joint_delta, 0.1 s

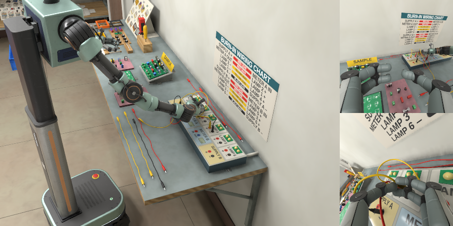R joints 24 20 35 107 -49 20, 652 -316 105, 77 54 -34, 26 -75 -61, 0, tips 0 -7 130, 12 6 131, -12 -1 129. L joints -32 21 139 48 -38 60, 423 147 323, 77 -54 -33, -57 -82 0, 18, tips 0 18 130, 12 -17 130, -12 -17 130. Torso joints 870. Base. Camera -382 -1540 1197, 46 67 -59, 82 -57 0

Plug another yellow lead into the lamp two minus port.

R519496456513492468500t500508495i500491495m500496497 L500500500500500500501t500501499i500500500m500500500 B500500500
